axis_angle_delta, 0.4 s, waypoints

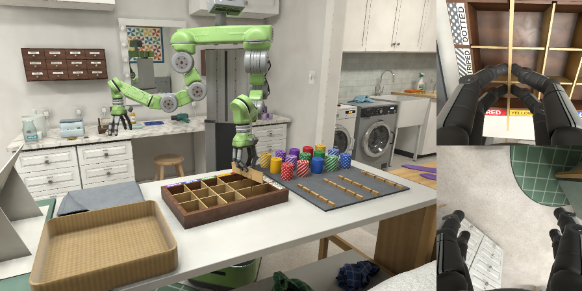R 180 -560 172, 0 0 -100, 100 2 0, 126, tips 18 -74 147, 18 74 147, -18 74 147, -18 -74 147. L 469 225 119, 8 9 -99, 69 -73 -1, 0, tips 19 7 146, 18 -7 146, -18 -7 146, -18 7 146. Base. Camera 1583 441 535, -92 -28 -27, -28 96 -1

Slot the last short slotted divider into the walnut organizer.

right position: 0.0 0.0 0.0; rotation: -0.99 -0.11 0.04 0.1; thumb: 0.0 0.0 0.0; index: 0.0 0.0 0.0; middle: 0.0 0.0 0.0; ring: 0.0 0.0 0.0
left position: 0.0 0.0 -2.5; rotation: -0.25 -0.03 0.97 0.2; gripper: 0.0; thumb: 0.0 -1.7 -0.9; index: 0.0 2.5 -1.4; middle: 0.0 2.5 -1.5; ring: 0.0 -2.5 -1.5
base: 0.0 0.0 0.0
